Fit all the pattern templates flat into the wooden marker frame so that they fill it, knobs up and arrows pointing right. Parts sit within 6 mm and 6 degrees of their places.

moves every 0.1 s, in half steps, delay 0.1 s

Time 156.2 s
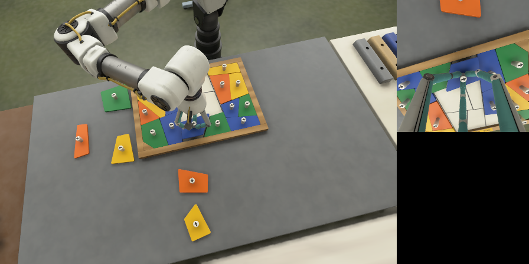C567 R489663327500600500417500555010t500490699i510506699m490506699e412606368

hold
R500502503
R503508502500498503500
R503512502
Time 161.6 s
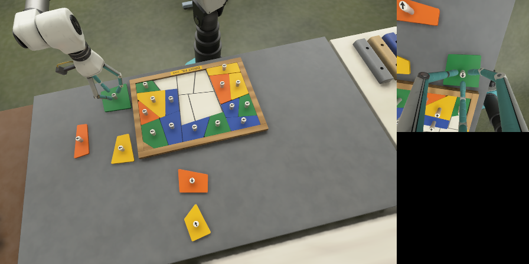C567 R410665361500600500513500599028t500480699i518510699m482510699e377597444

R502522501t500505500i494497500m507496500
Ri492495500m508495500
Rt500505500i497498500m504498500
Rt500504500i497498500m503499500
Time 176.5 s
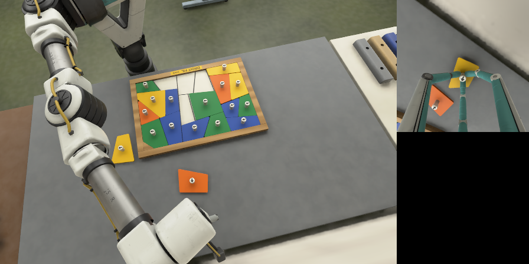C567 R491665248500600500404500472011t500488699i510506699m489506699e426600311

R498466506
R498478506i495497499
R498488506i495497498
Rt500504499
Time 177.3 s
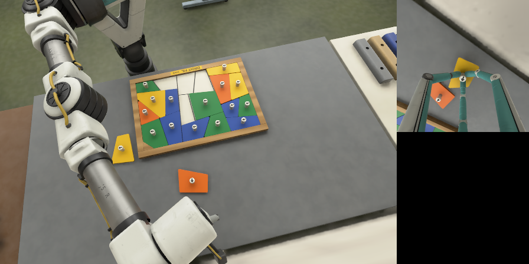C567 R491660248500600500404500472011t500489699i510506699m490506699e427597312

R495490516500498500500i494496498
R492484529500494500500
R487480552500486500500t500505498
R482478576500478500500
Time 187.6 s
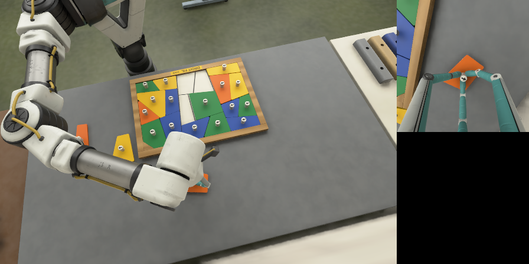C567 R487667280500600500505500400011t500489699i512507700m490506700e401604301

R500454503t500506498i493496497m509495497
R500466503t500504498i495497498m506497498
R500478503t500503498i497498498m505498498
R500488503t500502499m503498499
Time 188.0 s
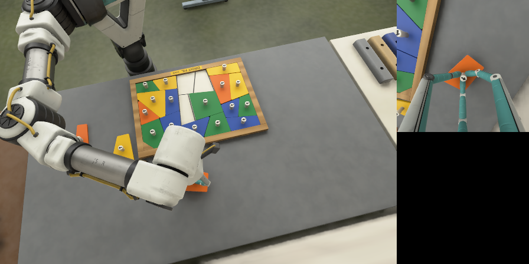C567 R487660280500600500505500400010t500490699i511506700m490505700e401601302

Ri496498498m504498498
Rt500503499i494497498m505497498
Rt500504499m506497498
hold
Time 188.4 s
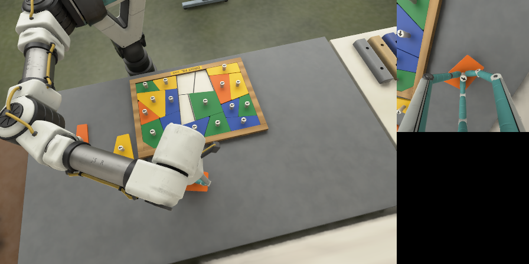C567 R487660280500600500505500400011t500489699i511506699m490505699e401601302

R499496504t500505499m507497498
R498490513500504500500i494496498
R497482528500510500500
R495476561500524500500t500504498m507496497
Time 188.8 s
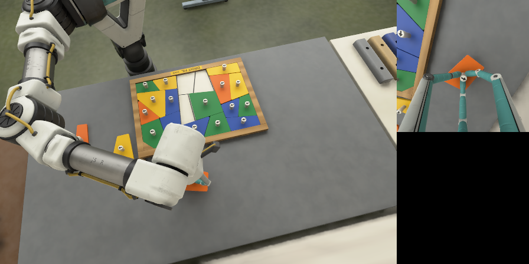C567 R487659281500600500504500400010t500490699i511506699m490506700e401600302

R494476597500538500500
R492482627502550501500
R489490645502558501500i492496497e487496498
R488496652502562501500e496500499
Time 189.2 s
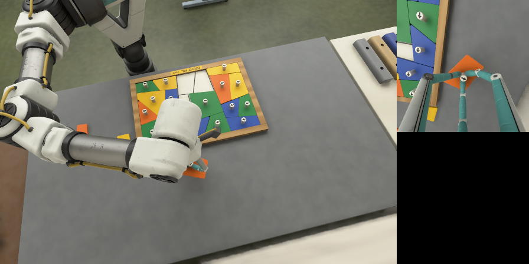C567 R486656297500600499482499402010t500490699i512506699m491505699e398600301

R487498654500564500500t500505498m507496497
R488498657502564501500
R488498657502566501500
R488498657502566501500
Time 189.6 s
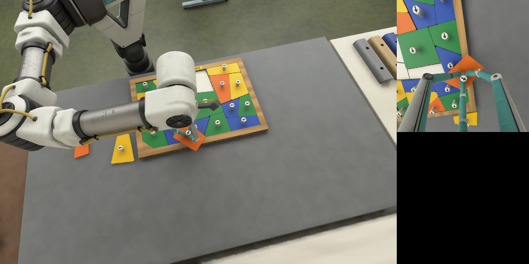C567 R484656323500600499447499415010t500490698i511506699m491505699e400599302

R488498657502564501500
R489498655502564501500
R489498655502564501500
R488498652502564501500e567484524
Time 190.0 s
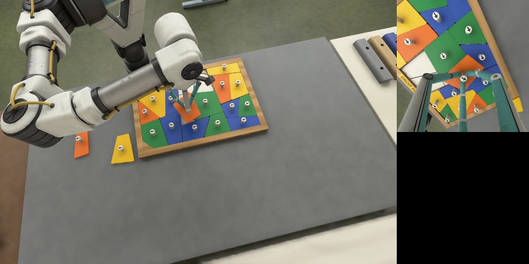C567 R482656349500600499420499440010t500490698i511506699m491505699e410598304

R489500645500560500500
R489506621501550498500
R493516591500538500500
R496526554503524500500
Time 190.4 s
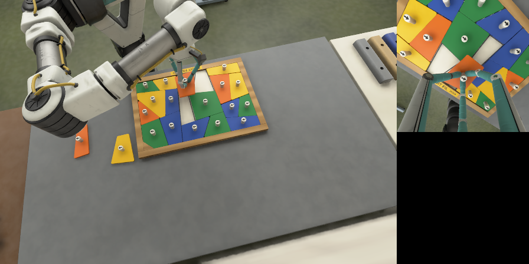C567 R480656372500600499405500470010t500490698i511506699m491505699e422595309

R497532528
R499526512
R499518504
R500508503
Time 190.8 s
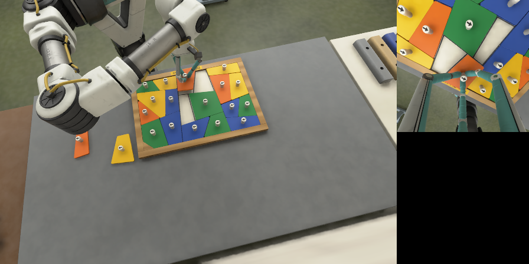C567 R480661377500600500403500477010t500490698i511506699m491505699e423598310

hold
hold
hold
R506504502496500505500
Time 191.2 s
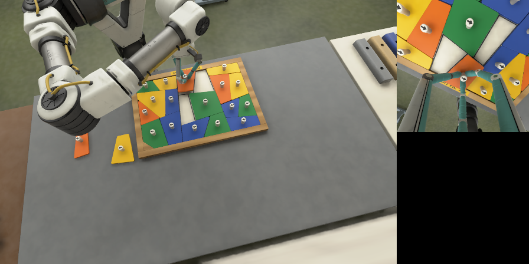C567 R480662377500600500403500477010t500490698i511506699m491505699e423599310

R509508501495500511500
R510510503
R508508503
R500508503
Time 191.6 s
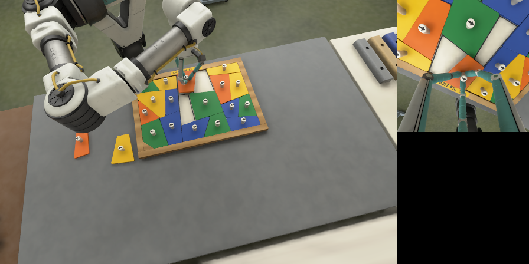C567 R481664377495600498403495477010t500490698i511506699m491505699e427599311

R499510502
R499510502
R500510503t500504499i492494497
R498506503
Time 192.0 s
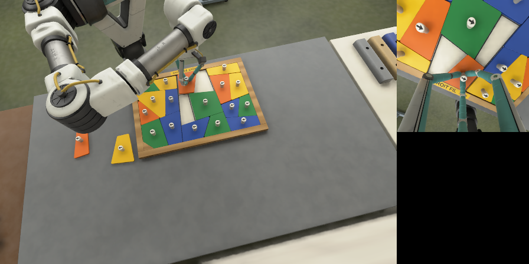C567 R481666377495600498403495477010t500490698i511506699m491505699e427600311

R495504504
R492500504
Rt500504499i494497498m505497498
Rt500501500i498499500m502499500
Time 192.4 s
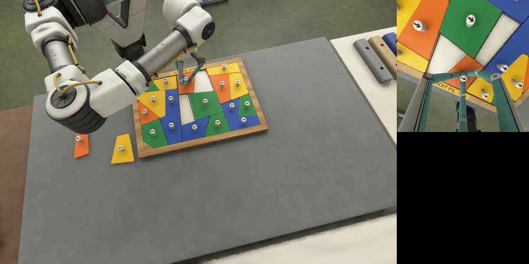C567 R480667377495600498403495477010t500489699i511506699m491505699e426600311

R500500503t500499500i501500500m499500500
Rt500499500i501501500m499501500
Rt500498500i502501500m498501500
R500500503t500498500i502501500m498502500
Rt500494500i505503500m494504500
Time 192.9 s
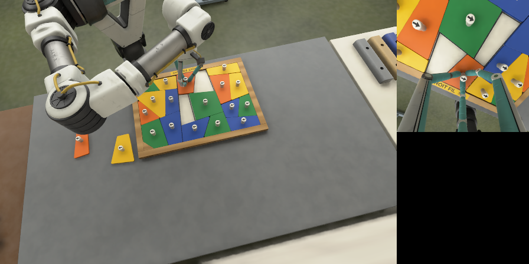C567 R480667377495600498403495477015t500487699i514507699m488506699e426600311

Rt500493500i504503500m494504500
Rt500492501m495503500
Rt500494501
R500498503t500495501
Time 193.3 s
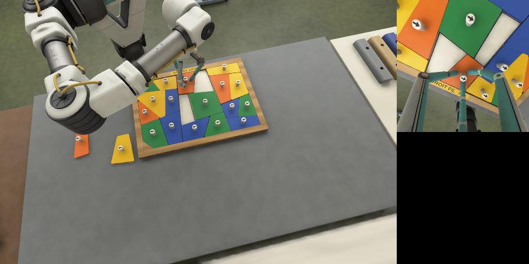C567 R480667377495600498403495477028t500480699i518510699m482510699e426600311

R500484503i500501500
R500466503
R497448498t500501500
R487444491t500502500
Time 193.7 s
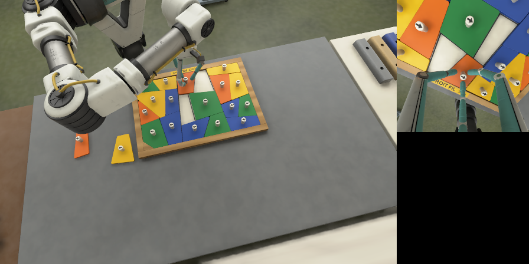C567 R480662377495600498403495477030t500477700i518510700m482510699e426598311

R466458465498504499500t500502500
R442478443500506500500
R415492419500508500500t500501500
R398498406500508500500
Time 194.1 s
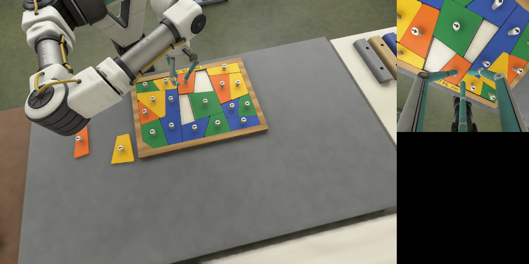C567 R471657368496600498402496480029t500479700i518510700m482510699e414596306

R387498401498508499500
R381498402498510499500e316512468
R378496406500510500500
R375496410500510500500
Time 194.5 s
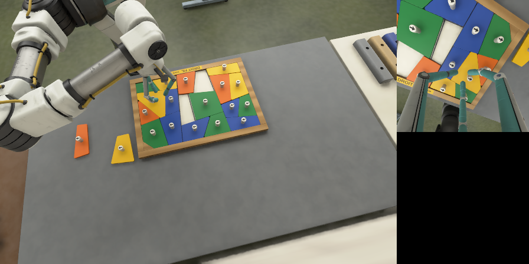C567 R452657351497600498401497485028t500479700i518511700m482510699e384598300

R372496414500508500500
R369498418500510500500
R368498424500510500500
R365498427500510500500e308510573
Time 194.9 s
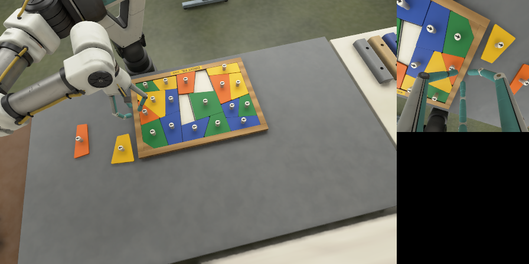C567 R429657336498600499400498491028t500479700i518511700m482510699e350602304

R363496430500510500500
R362496435500510500500
R360498441500510500500
R362500445500508500500
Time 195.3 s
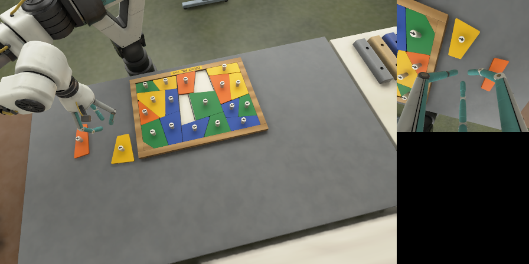C567 R406657324499600500400499497029t500479700i518511700m482510699e320604321

R375508454498508499500
R396518466
R434520479499504502500
R465516490
